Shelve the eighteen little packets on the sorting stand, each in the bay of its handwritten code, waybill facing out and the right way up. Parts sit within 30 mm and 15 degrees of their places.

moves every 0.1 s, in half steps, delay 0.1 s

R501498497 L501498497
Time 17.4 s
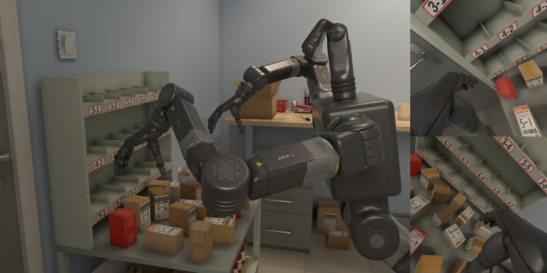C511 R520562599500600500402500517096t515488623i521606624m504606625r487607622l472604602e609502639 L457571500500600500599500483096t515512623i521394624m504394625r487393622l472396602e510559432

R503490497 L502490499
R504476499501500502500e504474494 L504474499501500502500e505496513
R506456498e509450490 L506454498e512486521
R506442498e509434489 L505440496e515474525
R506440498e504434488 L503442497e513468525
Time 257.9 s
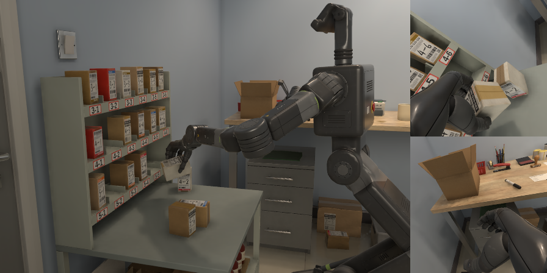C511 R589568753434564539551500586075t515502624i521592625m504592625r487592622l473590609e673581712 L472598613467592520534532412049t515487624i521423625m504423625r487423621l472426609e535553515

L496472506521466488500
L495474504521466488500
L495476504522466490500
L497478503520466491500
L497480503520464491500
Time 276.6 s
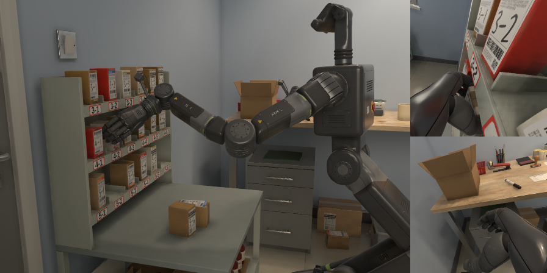C511 R589568753434564539551500586075t515502624i521592625m504592625r487592622l473590609e673581712 L421553551421560514518500598058t516493625i521419625m504419625r487420622l473421610e527557534

L541502490497502499500t500511500i500487500m500486501r500485500l500486496
L562502485497504497500t500506500i500491500m500491500
L573500485494508496500l500496498e538504432
L578504486490518491500i500499500l500499500
L571508491484526484500
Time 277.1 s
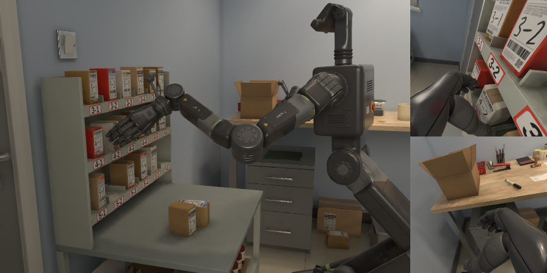C511 R589568753434564539551500586075t515502624i521592625m504592625r487592622l473590609e673581712 L432554548422561515520502598090t515506624i521401626m504401625r487401622l472403606e532559525

L552514497482532483500l500499500
L528518503482532483500l500498499
L514522504482534483500
L510524505480534484500
L510526505480536486500
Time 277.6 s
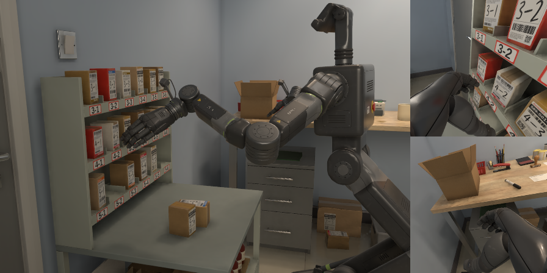C511 R589568753434564539551500586075t515502624i521592625m504592625r487592622l473590609e673580712 L443559548436574523545511589090t515506624i521401626m504401625r487400622l472401605e540555510

L514526504483536487500
L517526500483536487500
L519528500483534487500e524456460
L523532499481536488500
L526532495482536489500
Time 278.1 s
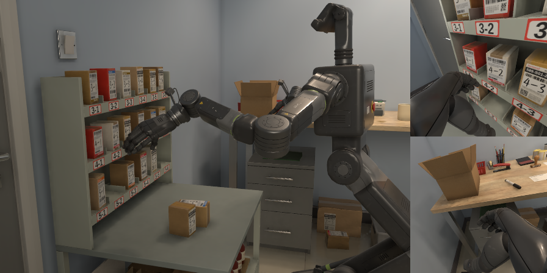C511 R589568753434564539551500586075t515502624i521592625m504592625r487592622l473590609e673580712 L447566549452583527569517570090t515506624i521401626m504401625r487400622l472401605e546547501

L527530493484534491500
L528528495486532490500e523436469
L530530496484532491500e524478479
L534536495484534491500e531524485
L538540489482536491500
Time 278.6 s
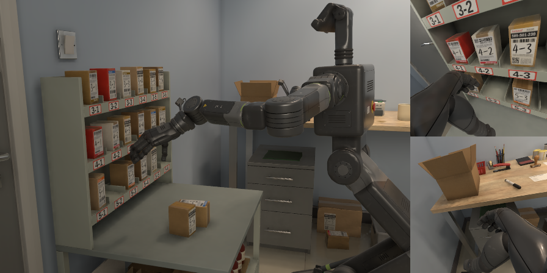C511 R589568753434564539551500586075t515502624i521592625m504592625r487592622l473590609e673580712 L455575547469591526589518542090t515506624i521401626m504401625r487400622l472401605e552534493

L539540485482536491500
L539538485482536491500
L539538485482538491500
L541540484482538491500
L541542484482538491500
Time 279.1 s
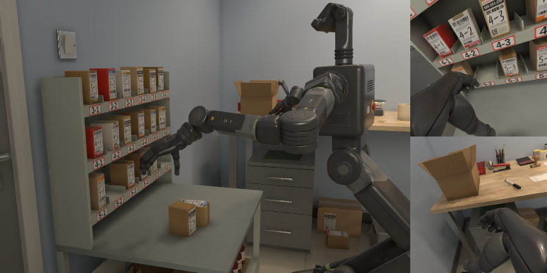C511 R589568753434564539551500586075t515502624i521592625m504592625r487592622l473590609e673580712 L465585543483597519598515509090t515506624i521401626m504401625r487400622l472401605e561543490

L541544484482538491500
L538542483482538491500
L538542483484536491500
L538544483485536493500
L535540484485534494500
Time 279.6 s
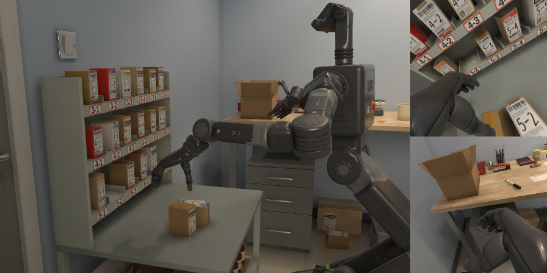C511 R589568753434564539551500586075t515502624i521592625m504592625r487592622l473590609e673580712 L475596538495600508597507476090t515506624i521401626m504401625r487400622l472401605e568546488

L528534488487528494500
L519522494492518494500
hold
hold
hold
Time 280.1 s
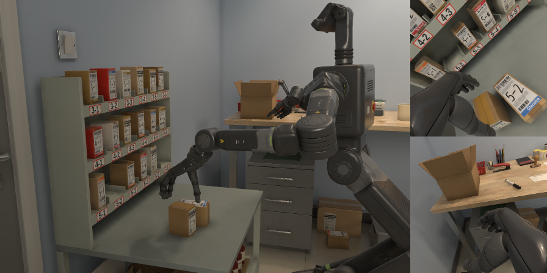C511 R589568753434564539551500586075t515502624i521592625m504592625r487592622l473590609e673580712 L482603535500600500590500457090t515506624i521401626m504401625r487400622l472401605e571546487

L500520500
L500542500e494496500
L500552500
L499546503
L499534503
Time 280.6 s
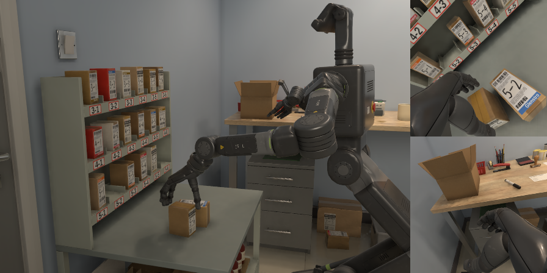C511 R589568753434564539551500586075t515502624i521592625m504592625r487592622l473590609e673581712 L482609535500600500590500457090t515506624i521401626m504401625r487400622l472401605e570545487

L499524503
L499512503
hold
hold
hold
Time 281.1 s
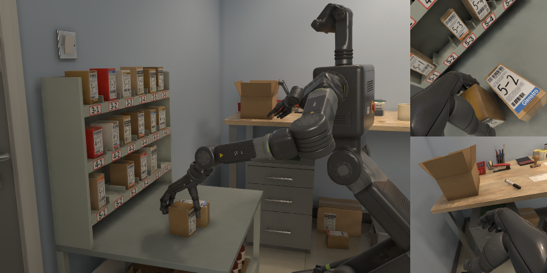C511 R589568753434564539551500586075t515502624i521592625m504592625r487592622l473590609e673581712 L482616535500600500590500457090t515506624i521401626m504401625r487400622l472401605e568546487

Lt500495500i500504500m500505500r500505500l500504502
hold
Lt500495500i500504500m500505500r500505500l500504502
Lt500496500i500504500m500505500r500505500l500504502
Lt500495500i500504500m500505500r500505500l500504502
Li500504500m500505500r500505500l500504502
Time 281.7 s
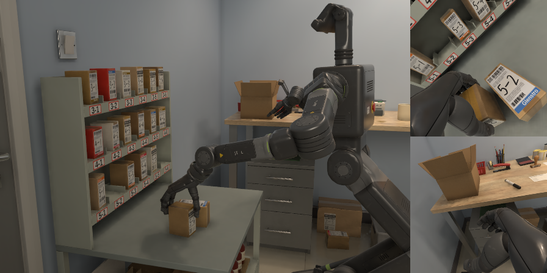C511 R589568753434564539551500586075t515502624i521592625m504592625r487592622l473590609e673581712 L482616535500600500590500457078t515500625i521406626m504407625r487406622l472405607e568546487

Lt500496500i500504500m500505500r500505500l500504501
Lt500496500i500504500m500505500r500505500l500505501
Lt500496500i500504500m500505500r500505500l500506500
Lt500501500i500504500m500499500r500501500l500505500
Li500504500m500499500r500499500l500504500
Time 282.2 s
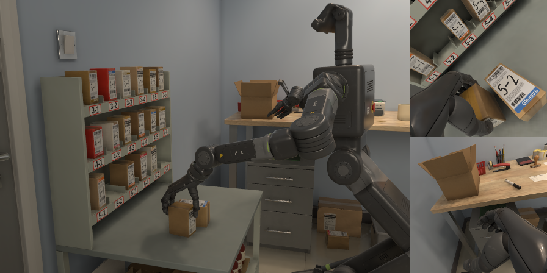C511 R589568753434564539551500586075t515502624i521592625m504592625r487592622l473590609e673581712 L482616535500600500590500457068t516496624i521412626m504413625r487413622l473414609e568546487

Lt500497500i500499500m500501500r501500500l500501500
Lt500490500i500502500m500503500r500501500
Lt500484500i500505500m500505500
L500490500498498501500t500484500i500507500r500502500
L499474496498492501500i500508500m500506500
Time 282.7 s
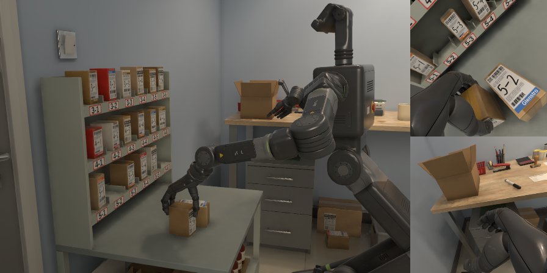C511 R589568753434564539551500586075t515502624i521592625m504592625r487592622l473590609e673581712 L482616535500600500590500457066t516494624i521413626m504413625r487413622l473417609e568546487

L499466490500482500500i500509500m500506499r500503500
L499472484500472500500
L501482478500462500500
L502486476500460500500
L504488475500458500500
